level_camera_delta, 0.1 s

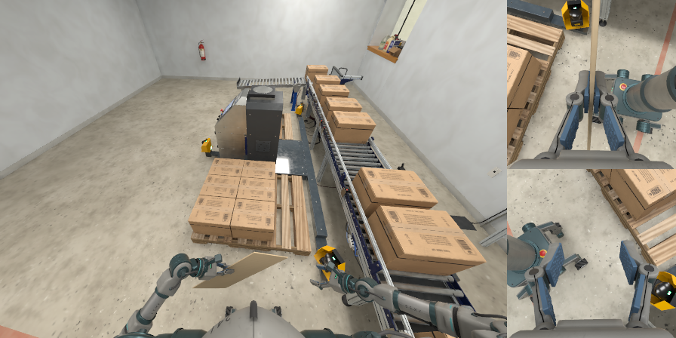R 292 902 223, -58 72 39, 57 0 82, 67. L -102 818 220, 73 67 13, 16 2 -99, 3. Base. Head 0 44. Camera 1839, 0 70 72, 100 0 0

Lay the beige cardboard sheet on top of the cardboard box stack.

R499500500 L499500500500500500497 B563513489
